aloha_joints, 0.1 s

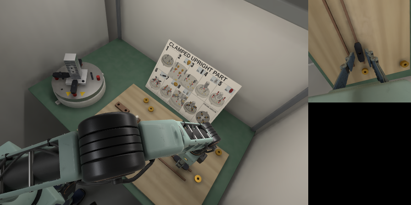R joints 45 52 16 84 -17 47 -110, 501 -327 58, 0 0 -100, 100 -5 0, 41. Torso joints 441. Base. Camera 203 -291 821, 48 27 -83, 64 -76 12
[0.785, 0.903, 0.275, 1.460, -0.300, 0.824, -1.921, 0.30, 0.441, 0.000, 0.000, 0.000]

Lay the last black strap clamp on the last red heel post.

[0.782, 0.922, 0.270, 1.461, -0.305, 0.802, -1.917, 0.30, 0.441, 0.000, 0.000, 0.000]
